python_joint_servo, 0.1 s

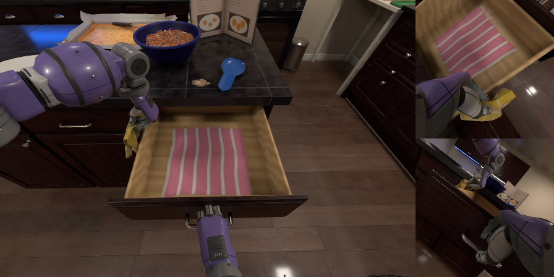R joints 35 29 -93 136 -51 -95 74, 252 4 835, 37 6 -93, 91 14 38, 29, tips 15 25 124, 21 69 125, 3 69 126, -12 69 122. L joints 103 35 -88 75 77 -87 -49, 549 246 895, -1 68 -73, -1 73 68, 0, tips 15 -39 125, 22 -52 126, 2 -49 125, -12 -47 122. Torso joints 440. Base. Head 0 52. Camera 158 0 1317, 62 0 -78, 0 -100 0
right.servo_j([0.602, 0.514, -1.629, 2.381, -0.893, -1.662, 1.291])
right.gripper.move(0.029)
right.move_thumb(0.015, 0.025, 0.124)
right.move_index(0.021, 0.069, 0.125)
right.move_middle(0.003, 0.069, 0.126)
right.move_ring(-0.012, 0.069, 0.122)
left.servo_j([1.795, 0.618, -1.530, 1.304, 1.349, -1.515, -0.860])
left.gripper.move(0.000)
left.move_thumb(0.015, -0.039, 0.125)
left.move_index(0.022, -0.052, 0.126)
left.move_middle(0.002, -0.049, 0.125)
left.move_ring(-0.012, -0.047, 0.122)
torso.move(0.440)
base.move(0.000, 0.000, 0.000)
head.move(0.001, 0.899)

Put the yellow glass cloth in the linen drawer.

right.servo_j([0.603, 0.514, -1.628, 2.382, -0.890, -1.662, 1.291])
right.move_middle(0.004, 0.069, 0.126)
right.move_ring(-0.012, 0.070, 0.122)
left.servo_j([1.793, 0.581, -1.527, 1.296, 1.345, -1.523, -0.832])
left.move_thumb(0.018, -0.069, 0.110)
left.move_index(0.019, -0.032, 0.117)
left.move_middle(0.005, -0.040, 0.120)
